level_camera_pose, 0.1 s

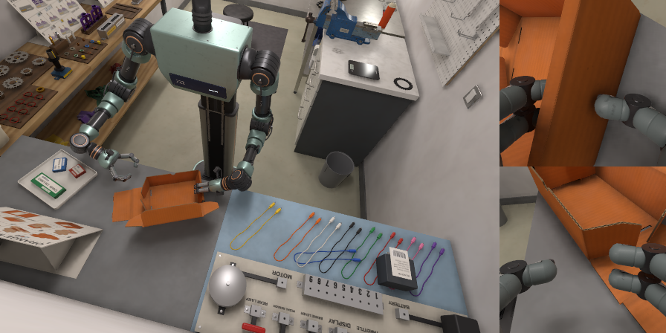R -411 975 595, 85 47 -23, -26 0 -96, 40, tips 0 -29 130, 12 28 130, -12 28 130. L -121 1026 546, -75 65 11, 64 67 37, 22, tips 0 18 126, 12 -20 131, -12 -22 131. Base. Camera 1914, 8 83 56, 99 -10 0
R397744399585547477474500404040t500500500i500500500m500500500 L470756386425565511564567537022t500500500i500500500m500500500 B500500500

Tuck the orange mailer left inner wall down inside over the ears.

L471756384427565521568568528007t500497499i500505498m500503500
